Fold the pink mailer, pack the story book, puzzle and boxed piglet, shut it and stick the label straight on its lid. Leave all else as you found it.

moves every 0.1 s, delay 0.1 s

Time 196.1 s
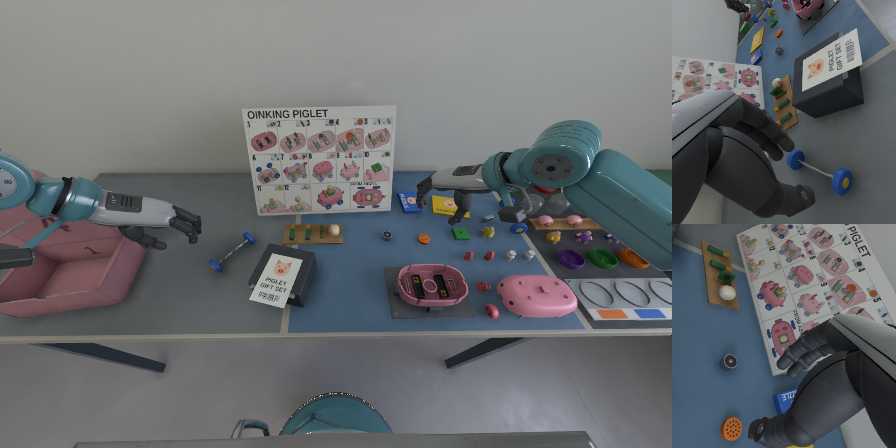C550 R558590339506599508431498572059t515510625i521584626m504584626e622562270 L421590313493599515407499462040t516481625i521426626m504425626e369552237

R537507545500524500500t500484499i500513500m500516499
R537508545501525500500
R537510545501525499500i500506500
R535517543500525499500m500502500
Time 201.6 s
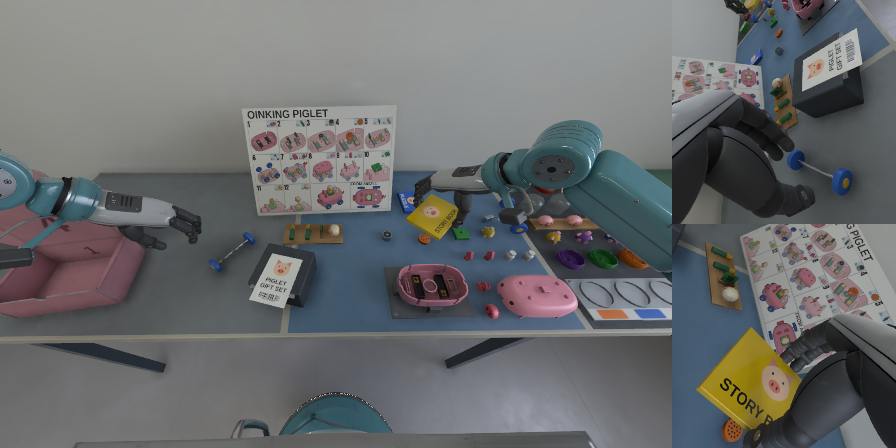C550 R556590335506599509427498568075t515502625i521592626m504592625e622563269 L421590313493599515407499462040t516481625i521426626m504425626e369552237

B499504501
B498511502
B497519503
B496527504
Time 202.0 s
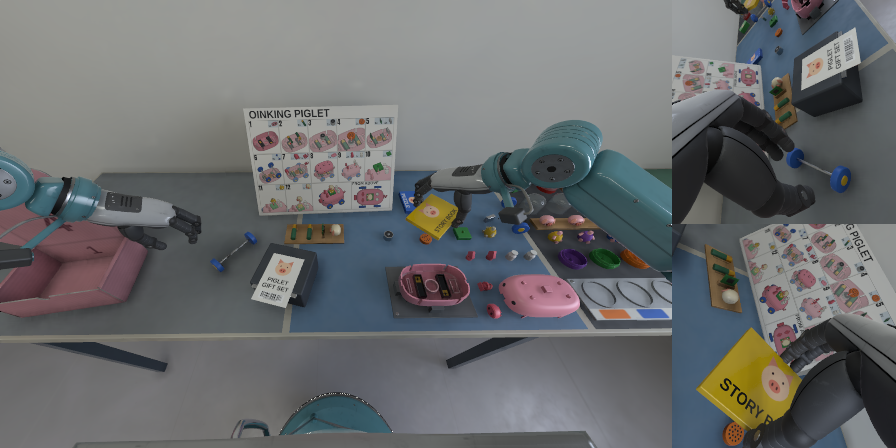C550 R556590336506599509427498568075t515502625i521592626m504592625e621563269 L421589313492599515407498462040t516481625i521426626m504425626e369552237

B495535505
B493541506
B492547508
B491552509
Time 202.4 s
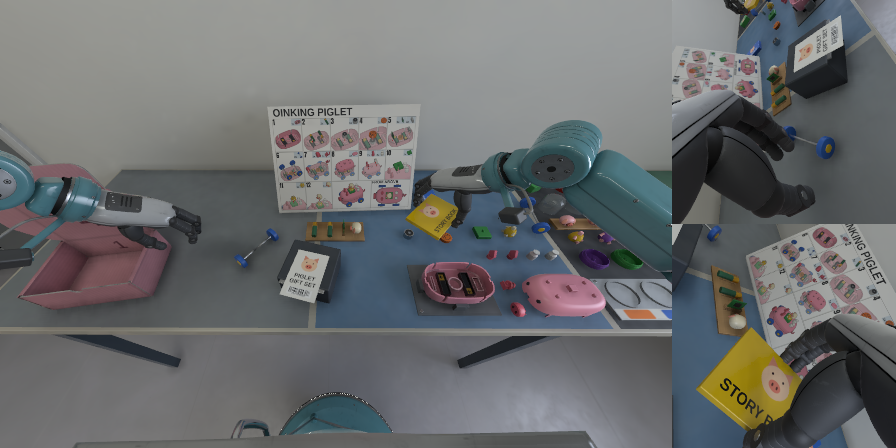C550 R556590336506599509427498568075t515502625i521592626m504592625e622563269 L421590313493599515407499462040t516481625i521426626m504425626e369552237

B491557509
B490562509
B489565510
B489567511
